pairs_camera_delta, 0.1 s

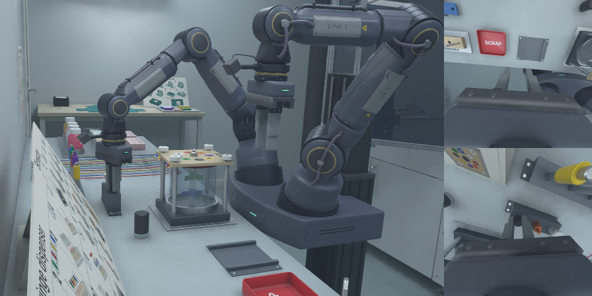R -303 107 1223, -5 98 19, -73 -16 66, 15. L 87 -11 865, -5 98 19, -38 -20 90, 34. Base. Camera 432, 5 -98 -19

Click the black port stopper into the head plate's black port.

R: position x=+6 y=-23 z=-6 rotation rx=-0.1 ry=+0.0 rz=+0.1 grip=-15 | L: position x=+0 y=+0 z=+0 | base forward=+0 left=+0 turn_left=+0.0
